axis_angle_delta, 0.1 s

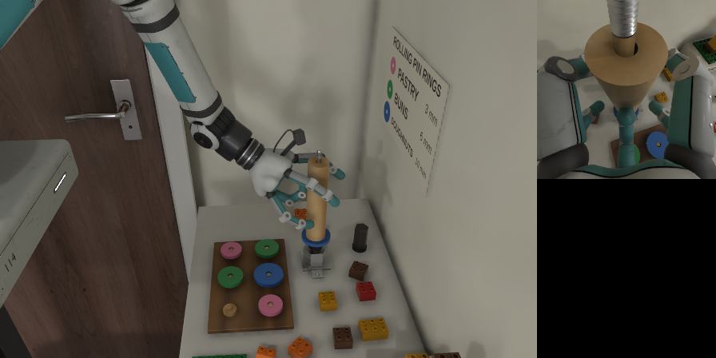R 603 220 897, 77 -22 -60, -63 -42 -65, 78, tips 0 -73 146, 70 -23 147, 27 38 147, 12 -17 93, -44 -15 147. Base. Camera 506 -480 1444, 1 82 -57, 100 -3 -3

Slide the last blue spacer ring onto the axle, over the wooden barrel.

position: -1.6 0.5 0.3; gripper: 7.8; thumb: 0.0 -0.1 0.0; index: 0.1 0.0 0.0; middle: 0.0 0.0 0.0; ring: 0.0 0.0 0.0; little: -0.1 0.0 0.0
